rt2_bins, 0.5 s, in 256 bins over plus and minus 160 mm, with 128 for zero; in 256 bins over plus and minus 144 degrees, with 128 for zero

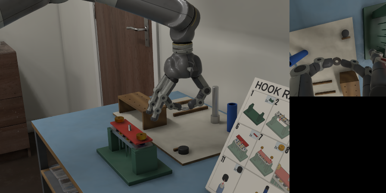R 683 -186 117, 1 0 -100, -94 34 -1, 20, tips 0 -25 158, 30 100 174, 0 18 160, -30 101 174. Base. Camera -24 -1138 540, 49 82 -31, 85 -53 -5

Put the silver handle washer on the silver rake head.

0 46 115 159 128 128 128 246 128 128 128 128 128 128 128 128 128 128 128 128 128 128 128
